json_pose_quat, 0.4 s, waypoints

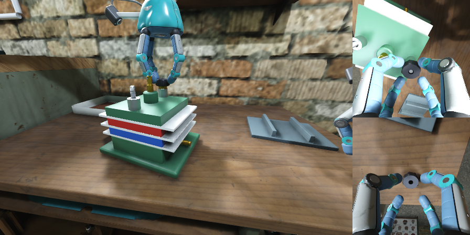R 376 -247 46, 0 1 -100, -66 -75 -1, 42, tips 0 -28 123, 28 0 123, 0 28 123, -28 0 123. L 459 97 144, 0 1 -100, 57 82 1, 35, tips 0 24 123, 24 0 123, 0 -24 123, -24 0 123. Base. Head 10 22. Camera 171 16 170, 91 16 -38, 18 -98 0
{"right": {"position": [0.376, -0.247, 0.046], "rotation": [0.005, -0.935, 0.355, 0.000], "gripper": 0.042, "thumb": [0.000, -0.028, 0.123], "index": [0.028, 0.000, 0.123], "middle": [0.000, 0.028, 0.123], "ring": [-0.028, 0.000, 0.123]}, "left": {"position": [0.459, 0.097, 0.144], "rotation": [0.001, 0.297, 0.955, 0.005], "gripper": 0.035, "thumb": [0.000, 0.024, 0.123], "index": [0.024, 0.000, 0.123], "middle": [0.000, -0.024, 0.123], "ring": [-0.024, 0.000, 0.123]}, "base": [0.000, 0.000, 0.000], "head": [0.176, 0.383]}

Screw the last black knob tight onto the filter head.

{"right": {"thumb": [0.000, -0.028, 0.122], "index": [0.029, 0.000, 0.123]}, "left": {"position": [0.459, 0.097, 0.139], "rotation": [-0.001, 0.088, 0.996, 0.004], "gripper": 0.022, "thumb": [0.000, 0.017, 0.121], "index": [0.015, 0.000, 0.120], "middle": [0.000, -0.014, 0.120], "ring": [-0.016, 0.000, 0.120]}}
